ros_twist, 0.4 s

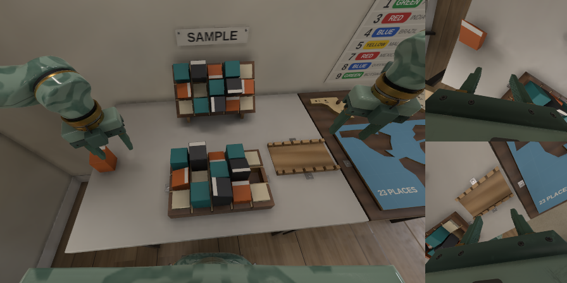R 441 -356 180, 0 0 -100, -27 -96 0, 62. L 418 263 134, 0 -1 -100, 42 -91 1, 62. Base. Camera 169 0 528, 57 0 -82, -1 -100 0

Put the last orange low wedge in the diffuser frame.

right_twist: {linear: {x: 0.000, y: 0.000, z: 0.000}, angular: {x: 0.00, y: 0.00, z: 0.00}}
right_gripper: {position: 0.062}
left_twist: {linear: {x: 0.045, y: 0.194, z: -0.054}, angular: {x: 0.00, y: 0.00, z: -0.61}}
left_gripper: {position: 0.062}
cmd_vel: {linear: {x: 0.000, y: 0.000}, angular: {z: 0.000}}
